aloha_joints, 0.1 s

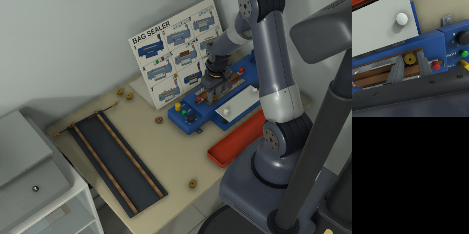R joints 21 41 104 -1 35 166, 421 -137 87, 0 -1 -100, 12 99 -1, 31. Torso joints 532. Base. Camera -176 714 1185, 44 -47 -76, -73 -68 0
[0.361, 0.712, 1.813, -0.011, 0.615, 2.905, 0.28, 0.532, 0.000, 0.000, 0.000]

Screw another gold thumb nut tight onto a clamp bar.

[0.348, 0.667, 1.802, -0.010, 0.670, 2.908, 0.28, 0.532, 0.000, 0.000, 0.000]
